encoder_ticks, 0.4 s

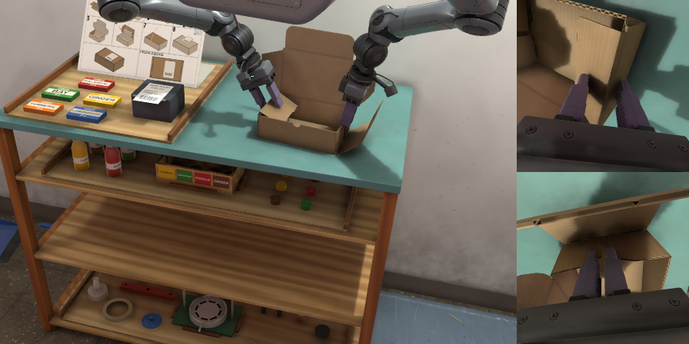R joints 52 27 -90 81 -58 -22 42, 420 -90 74, -1 18 -98, -100 -3 0, 12. L joints 22 38 -52 87 -50 -22 104, 415 130 71, 12 -46 -88, -1 89 -46, 38. Torso joints 714. Base. Camera -1023 -435 860, 77 32 -55, 40 -92 2
2641,2355,1027,2969,1391,1794,2528,12,2297,2475,1452,3039,1475,1796,3234,38,714,0,0,2048

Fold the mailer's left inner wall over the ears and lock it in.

2636,2351,1023,2960,1397,1795,2523,13,2321,2440,1215,3104,1892,1401,3074,25,715,0,0,2048
